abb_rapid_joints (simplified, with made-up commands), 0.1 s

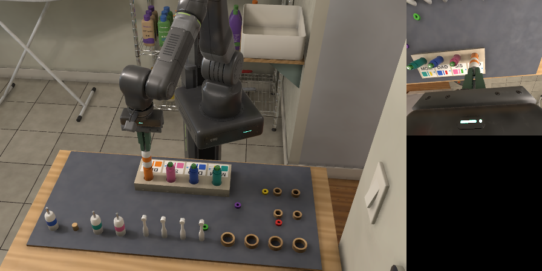R joints 44 26 96 0 59 -19, 322 -341 168, 0 1 -100, -43 -90 -1, 4. Torso joints 504. Base. Camera 1273 -495 1026, -72 25 -65, 33 94 0
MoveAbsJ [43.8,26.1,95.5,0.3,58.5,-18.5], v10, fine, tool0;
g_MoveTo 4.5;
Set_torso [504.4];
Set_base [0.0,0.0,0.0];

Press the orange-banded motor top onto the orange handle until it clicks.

MoveAbsJ [43.9,26.9,96.2,0.3,56.9,-18.6], v60, fine, tool0;
g_MoveTo 0.4;
Set_base [0.1,-0.2,0.0];
